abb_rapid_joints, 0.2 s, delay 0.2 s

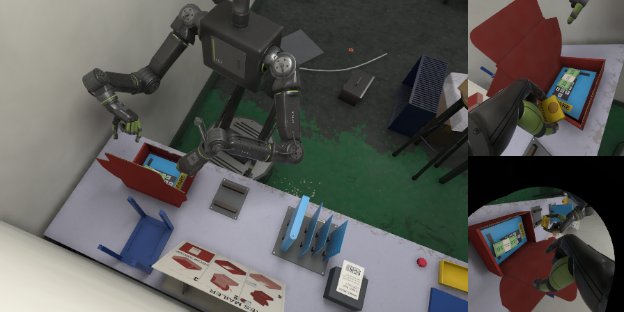R joints 57 10 -6 83 63 -108 -99, 579 -115 263, 60 26 -75, -48 87 -9, 41, tips 15 8 125, 15 86 126, 6 43 75, -10 40 66, -21 39 59. L joints 53 37 -44 108 56 -80 32, 509 108 163, -7 -17 -98, -92 40 0, 35, tips 16 -10 124, 15 -74 125, 7 -45 62, -10 -43 56, -22 -42 51. Torso joints 414. Base. Camera 844 546 1280, -38 -26 -89, -58 81 1
T_ROB_R: MoveAbsJ [57.4,9.5,-5.6,83.1,63.4,-108.4,-99.3], vmax, fine, tool0;
T_ROB_R: g_MoveTo 41.3;
T_ROB_R: Set_thumb [14.6,8.1,124.9];
T_ROB_R: Set_index [15.2,85.5,125.6];
T_ROB_R: Set_middle [6.2,43.3,74.7];
T_ROB_R: Set_ring [-10.1,40.4,65.9];
T_ROB_R: Set_little [-21.2,39.0,59.5];
T_ROB_L: MoveAbsJ [53.1,36.5,-44.0,108.2,55.7,-80.2,32.3], vmax, fine, tool0;
T_ROB_L: g_MoveTo 34.9;
T_ROB_L: Set_thumb [15.5,-9.6,124.2];
T_ROB_L: Set_index [14.9,-73.8,125.3];
T_ROB_L: Set_middle [6.6,-45.3,62.4];
T_ROB_L: Set_ring [-10.3,-43.2,55.9];
T_ROB_L: Set_little [-22.0,-41.8,50.6];
Set_torso [413.6];
Set_base [0.0,0.0,0.0];

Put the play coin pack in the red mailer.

T_ROB_R: MoveAbsJ [57.4,9.5,-5.6,83.3,63.4,-108.4,-99.2], vmax, fine, tool0;
T_ROB_R: g_MoveTo 41.5;
T_ROB_R: Set_index [14.6,85.6,125.6];
T_ROB_R: Set_middle [6.2,43.3,74.2];
T_ROB_R: Set_ring [-10.1,40.4,65.6];
T_ROB_R: Set_little [-20.9,39.0,59.5];
T_ROB_L: MoveAbsJ [52.8,27.0,-49.5,99.7,47.4,-76.1,33.4], vmax, fine, tool0;
T_ROB_L: g_MoveTo 19.8;
T_ROB_L: Set_thumb [16.5,-25.6,123.1];
T_ROB_L: Set_index [16.7,-59.0,122.3];
T_ROB_L: Set_middle [6.6,-44.5,63.1];
T_ROB_L: Set_ring [-10.4,-43.4,55.8];
T_ROB_L: Set_little [-21.5,-41.4,50.9];
